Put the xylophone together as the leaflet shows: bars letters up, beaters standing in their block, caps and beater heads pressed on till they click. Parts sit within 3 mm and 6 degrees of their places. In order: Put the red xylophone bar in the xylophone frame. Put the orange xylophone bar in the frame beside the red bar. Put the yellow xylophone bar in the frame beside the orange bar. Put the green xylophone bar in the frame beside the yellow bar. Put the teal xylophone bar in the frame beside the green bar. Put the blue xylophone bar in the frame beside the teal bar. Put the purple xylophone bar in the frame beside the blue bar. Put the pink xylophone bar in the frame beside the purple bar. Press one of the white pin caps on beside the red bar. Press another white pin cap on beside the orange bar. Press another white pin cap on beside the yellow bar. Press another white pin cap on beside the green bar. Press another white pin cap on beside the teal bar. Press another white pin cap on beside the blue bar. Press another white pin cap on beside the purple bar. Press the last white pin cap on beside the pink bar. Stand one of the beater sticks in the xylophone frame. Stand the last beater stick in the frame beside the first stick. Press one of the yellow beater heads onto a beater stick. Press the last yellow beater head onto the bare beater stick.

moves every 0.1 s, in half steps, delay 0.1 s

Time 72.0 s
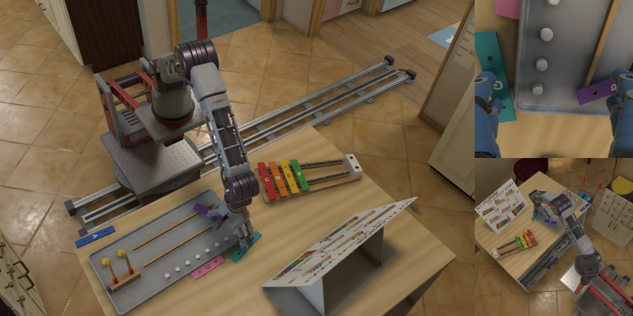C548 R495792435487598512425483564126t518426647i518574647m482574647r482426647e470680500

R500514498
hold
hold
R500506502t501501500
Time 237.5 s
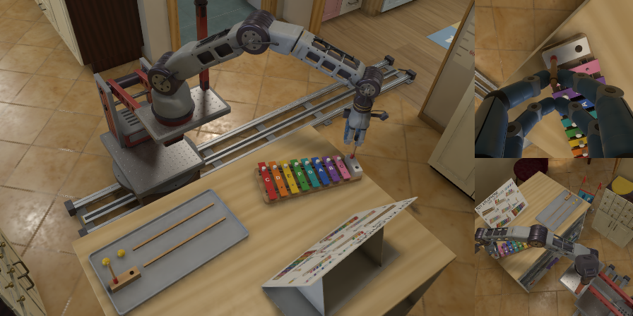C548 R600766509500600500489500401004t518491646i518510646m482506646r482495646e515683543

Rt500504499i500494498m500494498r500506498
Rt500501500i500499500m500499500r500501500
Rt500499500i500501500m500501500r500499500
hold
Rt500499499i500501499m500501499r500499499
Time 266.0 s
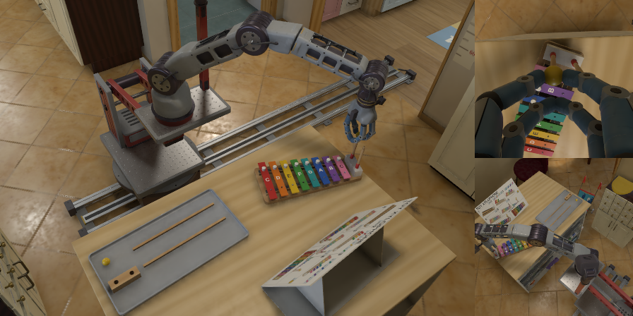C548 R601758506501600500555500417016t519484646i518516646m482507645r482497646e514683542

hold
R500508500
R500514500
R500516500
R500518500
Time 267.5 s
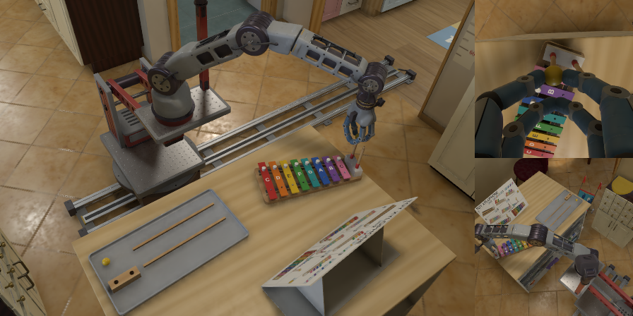C548 R601759506500600500555500417016t519484646i518516646m482507645r482497646e514683542

hold
Rt500511496i500483494m500484493r500516492
Rt500499500i500499500m500499500r500501500
Ri500501500m500501500r500499500
hold
Rt500500499i500500499m500500499r500500499
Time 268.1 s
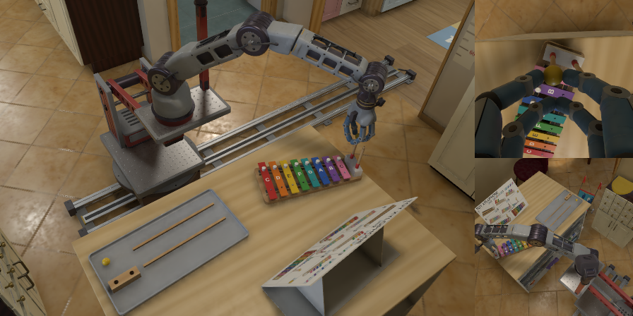C548 R601759506500600500555500417021t519482646i518518646m482509646r482495646e514683542

Ri500500499m500500499r500500499
Rt500495500i500504500m500504500r500496500
Rt500490500i500509500m500512500r500488500
Rt499491501m500514501r500484501
Rt499496501i500504501r500485501
hold
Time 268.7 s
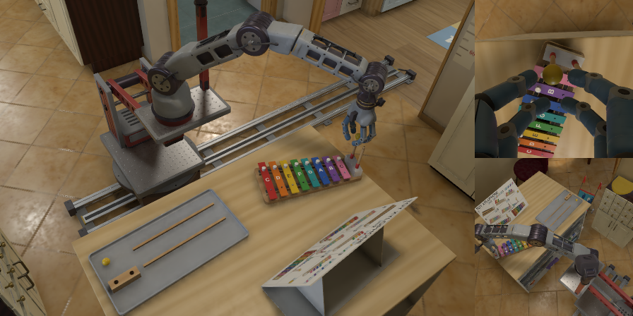C548 R601759506500600500555500417038t519473646i518526646m482520646r482482647e514683542

Rt500502500i500498500m500503500
R489486494500502500500t500503500
R470462486500506500500
R441456472500512500500
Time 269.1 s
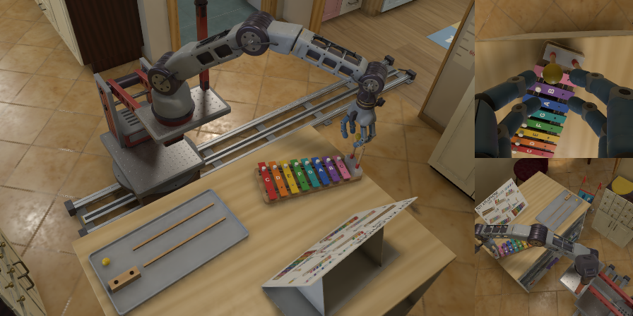C548 R599757505500600500554500416034t518475647i518525647m482524646r482476647e512680542

R413474458500520500500
R392488447500528500500
R386494446500532500500
R386498446500536502500
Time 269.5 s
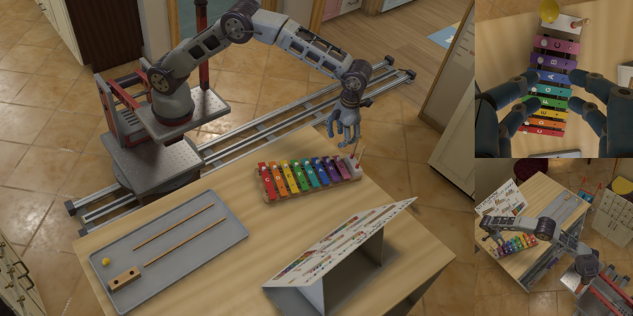C548 R579752495501600500539500408033t518476647i518525647m482525646r482476647e496667540

R387500444500540502500
R387500444502542500500
R387500444500544500500
R388500446500546502500
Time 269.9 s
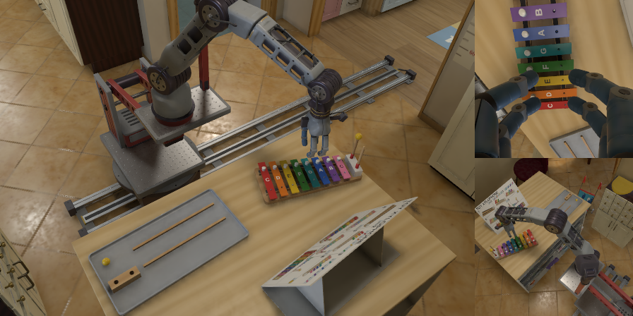C548 R555752483501600500510500400033t518476647i518525647m482525646r482476647e482658538

R388500446500548502500
R387500444500550502500
R387498444500550502500
R387500444500552500500
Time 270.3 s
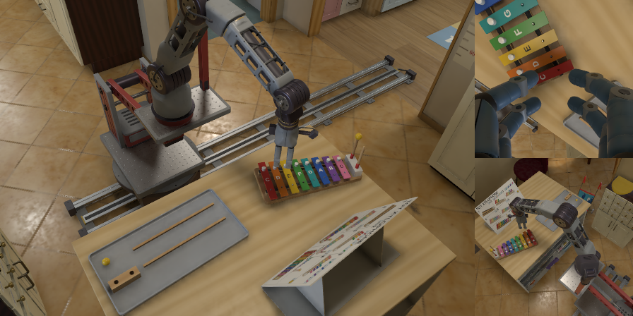C548 R527752470500600500469500405033t518476647i518525647m482525646r482476647e470654536

R388500446500554500500
R386500446500554502500
R387498444500554502500
R387500444500556502500
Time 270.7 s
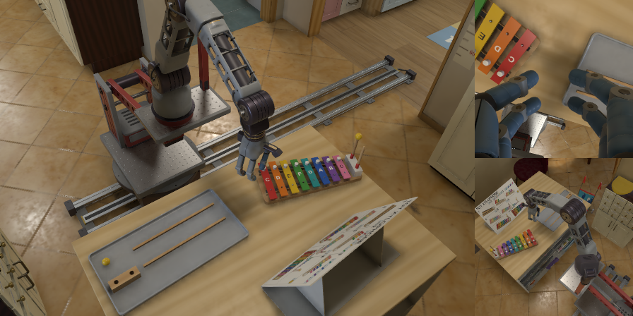C548 R505752459501600500437500422033t518476647i518525647m482525646r482476647e459652534

R388502446500556500500
R388500446500554500500
R387500444500554502500
R387500444500554502500
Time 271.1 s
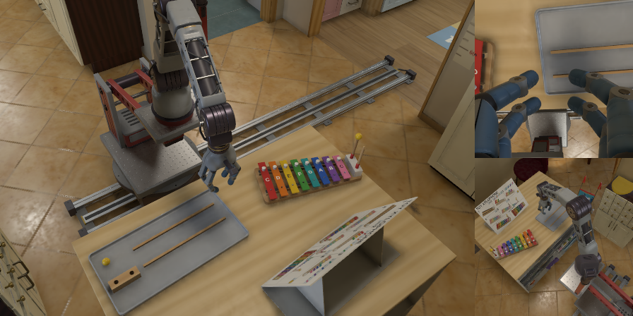C548 R481752447501600500411501455033t518476647i518525647m482525646r482476647e451653529

R386500446500552502500
R386500446500552500500
R388502446500550500500
R388506446500548502500
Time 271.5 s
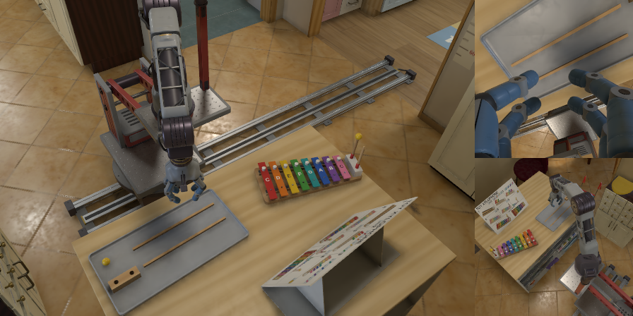C548 R456752435501600500400501493033t518476647i518525647m482525646r482476647e443656522

R388512446500546502500
R392528447500544502500
R400550450500542502500
R409570455500540500500
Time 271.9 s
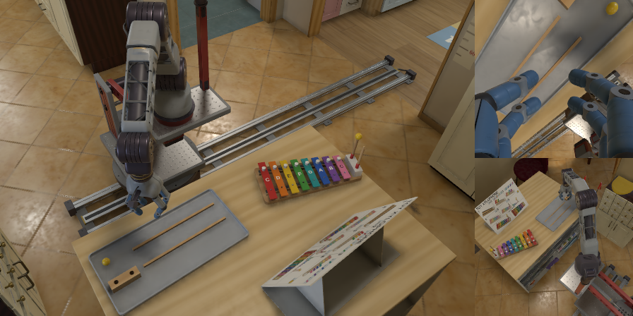C548 R433756424500600500404500527033t518476647i518525647m482525646r482476647e434663511

R415582460498536500500
R421586461498532502500
R424584463500528502500
R434574469500522502500
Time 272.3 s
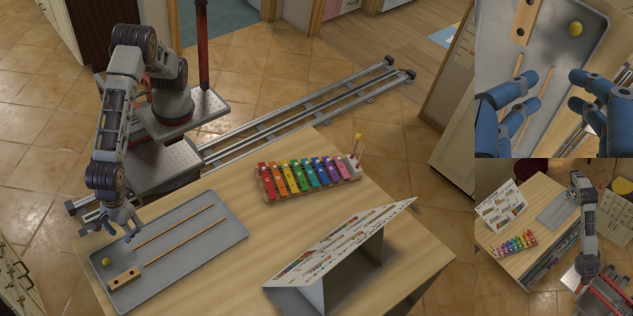C548 R414774415500600500414500552033t518476647i518525647m482525646r482476647e425674499

R449558475498514500500
R468536483498506500500
hold
hold
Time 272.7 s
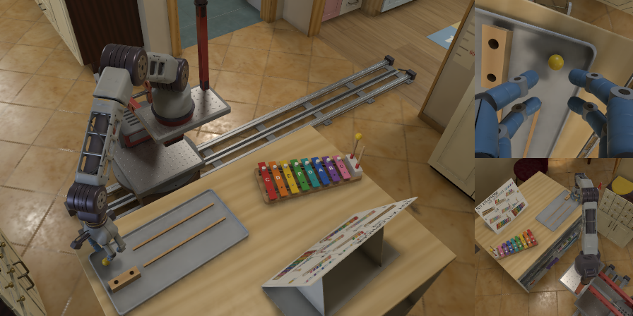C548 R404785410501600500419500559033t518476647i518525647m482525646r482476647e421681493

hold
hold
R500510502
R500520502
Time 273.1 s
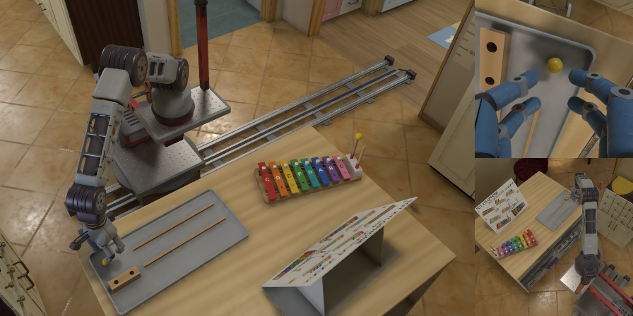C548 R405785410500600500419500559033t518476647i518525647m482525646r482476647e421680493

R500526502
R498528502
R498530502
R500526502
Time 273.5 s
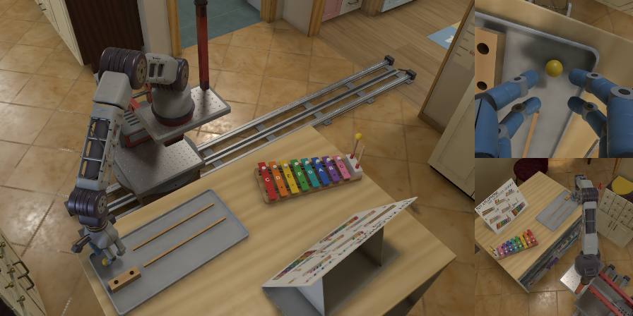C548 R404791411500600500419500559033t518476647i518525647m482525646r482476647e420683492

R500522500
R500520500
R500512500
hold
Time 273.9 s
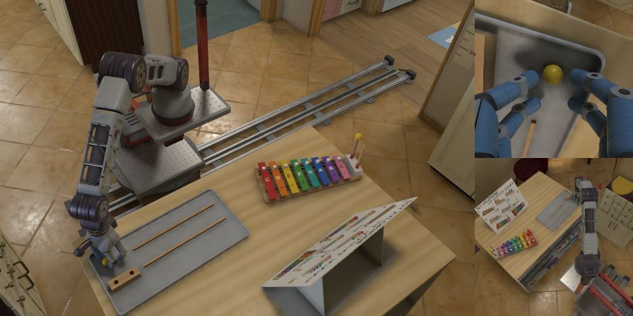C548 R404795411500600500419500559033t518476647i518525647m482525646r482476647e420684491

hold
Rt500503500i500497500m500497500r500505499
Rt500505500i500495500m500496500r500506499
Rt500505500m500496500r500506500
Rt500505500i500495500m500496500r500505500
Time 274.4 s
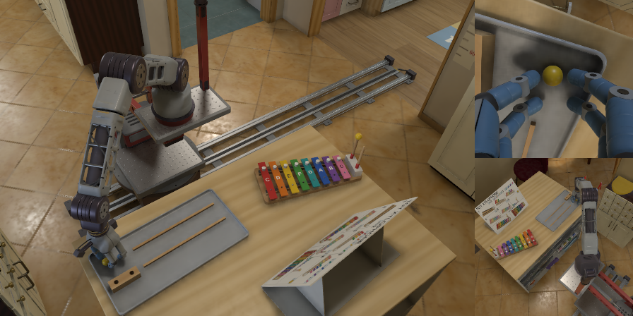C548 R404795411500600500419500559026t518479647i518521647m482522646r482480646e420684491

Rt500505500i500495500m500496500r500505500
Rt500505500i500495500m500496500r500505500
Rt500499500i500501500m500496500r500505500
Rt500499499i500500499m500496500r500505500
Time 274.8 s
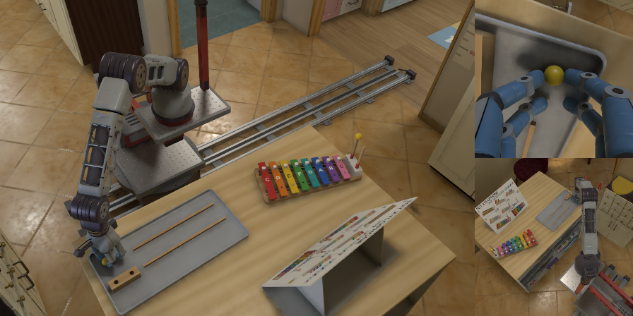C548 R404795411500600500419500559020t518483647i518519647m482517646r482486647e420684491

Rm500496500r500505500
Rm500496500r500505500
Rm500495500r500505500
Rm500495500r500505500
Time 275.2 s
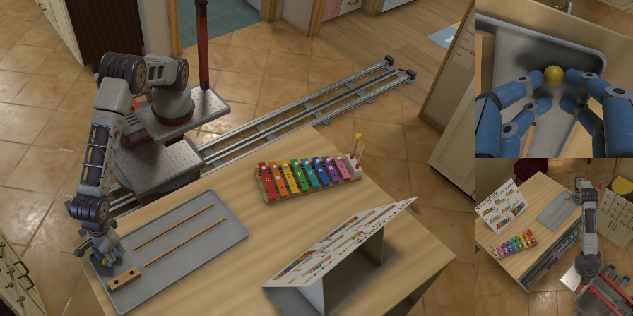C548 R404795411500600500419500559022t518482646i518519646m482513646r482491647e420684491

Ri500501500m500495500
Rm500495500
Rm500495500
Rt500504499i500493498m500493497r500508496
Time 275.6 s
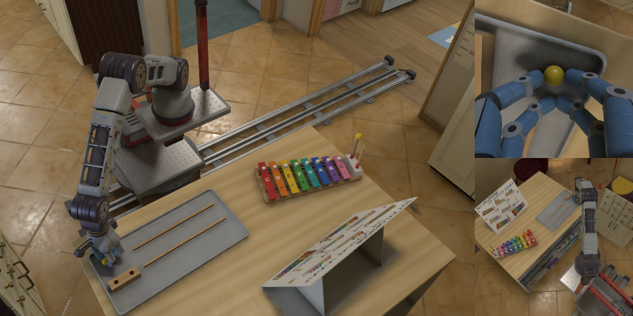C548 R404795411500600500419500559023t518482646i518520646m482508647r482494647e420684491

Rt500513495i500480493m500482490r500520489
Rt500499500i500500501m500497499r500503499
Rt500507498i500490497m500486494r500514494
Rt500516493i500478490m500475486r500525485
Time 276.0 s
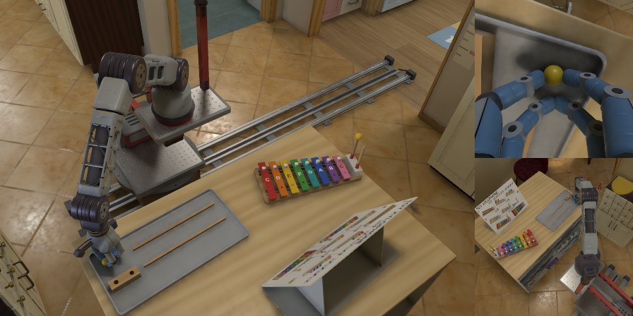C548 R404795411500600500419500559019t518483646i518518646m482507647r482495647e420684491

Rt500522490i500470485m500468480r500532479
Ri500471485m500468480
R506482503
R515446506500496500500m500468480
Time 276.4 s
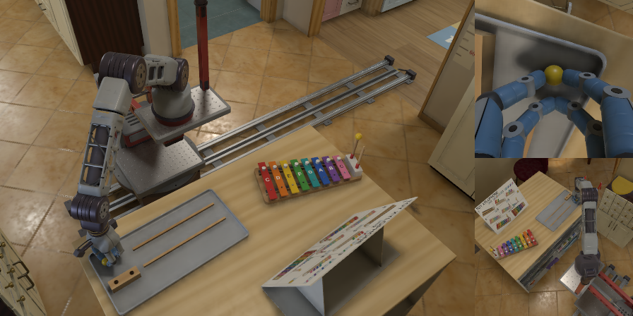C548 R405794411500600500419500559016t518485646i518516646m482506646r482496646e420683491

R533416513500488500500
R556404522500476500500
R573404530502468500500
R580406533502464500500
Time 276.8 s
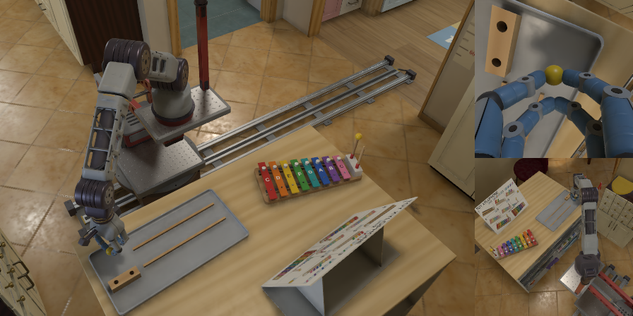C548 R413777414500600499412500548016t518485646i518516646m482505646r482496646e427672501

R584410534500460500500
R586410534500456500500
R592420537502452500500
R600432540502450500500
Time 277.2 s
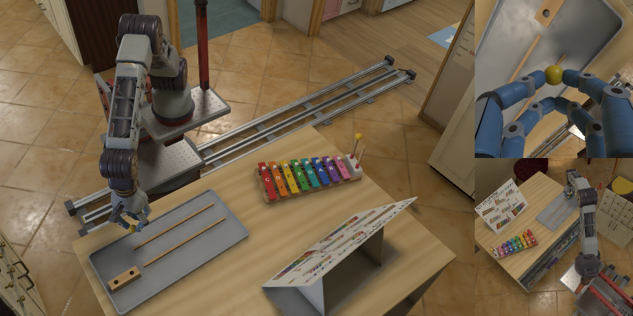C548 R432757422500600499402500519016t518485646i518516646m482505646r482496646e436661512

R605446543500448498500
R611462545500446498500
R617480548502444500500
R619492547502442500500
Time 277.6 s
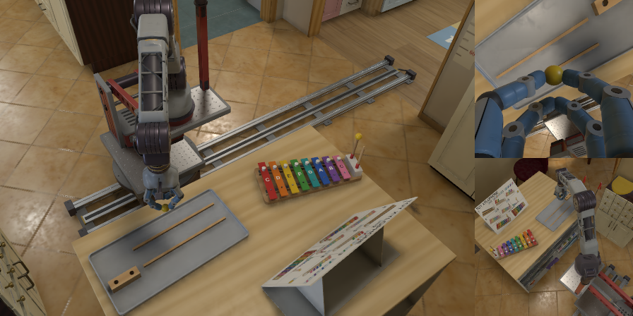C548 R455747432500600500402500479016t518485646i518516646m482505646r482496646e445655522

R619498549500442498500
R619500549500440498500
R619498549500438500500
R619500547500438500500
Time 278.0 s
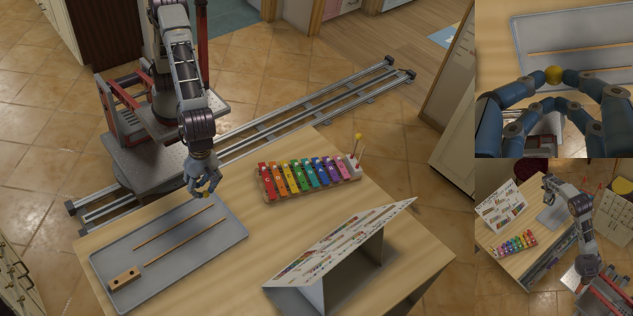C548 R481746442500600500421499438016t518485646i518516646m482505646r482496646e454654528

R619500549500438498500
R619502549500438498500
R619500549500438500500
R619500547500438500500
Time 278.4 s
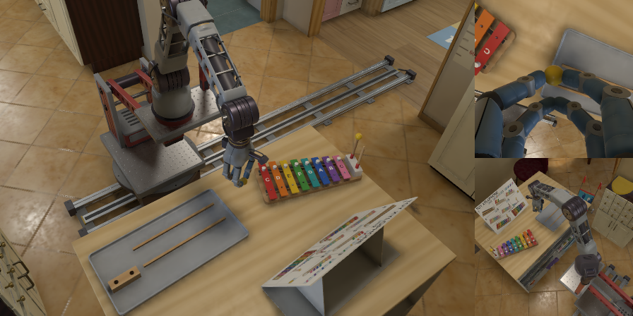C548 R507746453500600499458499409016t518485646i518516646m482505646r482496646e463654531

R619500549502440498500
R619500549502442498500
R619500549500442498500
R619500549500442498500
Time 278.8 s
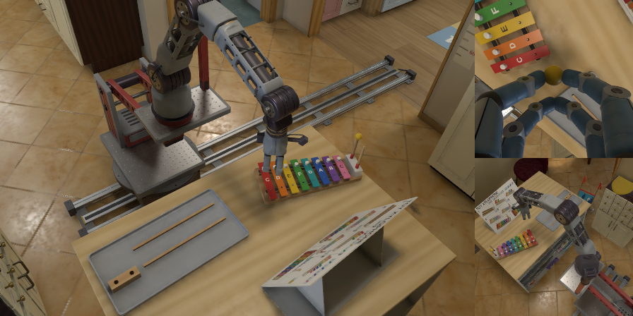C548 R533746463500600500503500400016t518485646i518516646m482505646r482496646e475658532

R619502549500444500500
R619502549500448500500
R619500549500450498500
R619500549500452498500
